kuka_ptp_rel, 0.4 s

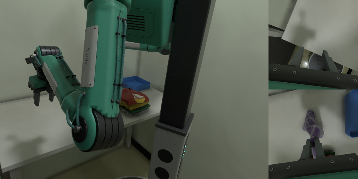R joints 5 43 -18 101 40 -88 46, 482 -408 190, 6 -3 -100, -43 -90 0, 11. L joints -17 24 -13 130 14 -89 15, 375 241 233, 31 -6 -95, -19 -98 0, 50. Torso joints 921. Base. Camera -238 712 603, 38 -84 -38, -89 -44 9

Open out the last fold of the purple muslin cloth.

R: PTP_REL {A1 2.93, A2 -4.00, A3 -3.39, A4 1.38, A5 -2.51, A6 -3.79, A7 3.16}
R: GRIP(5.4)
